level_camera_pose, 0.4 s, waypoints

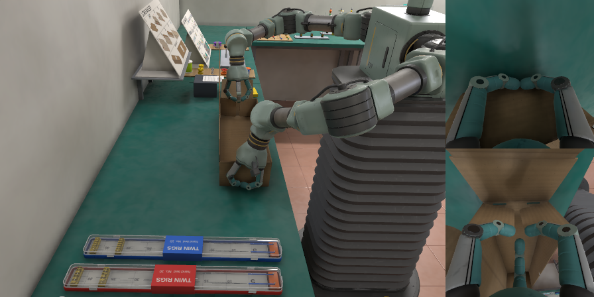R 78 560 1349, 8 98 -19, 86 -16 -48, 19, tips 0 -17 132, 15 9 133, -16 9 132. L 64 628 862, -28 96 2, -83 -24 -51, 11, tips 0 10 133, 8 -4 132, -19 -10 129. Base. Camera 1436, 1 50 86, 100 -2 0
R519640587508598481586484452019t500500500i500500500m500500500 L516657466472596502417476449011t500500500i500500500m500500500 B500500500

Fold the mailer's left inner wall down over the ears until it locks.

R520643588509598481586483452037t500490506i514507507 L516652466474597501416478450051t500522501i518489500m486491510
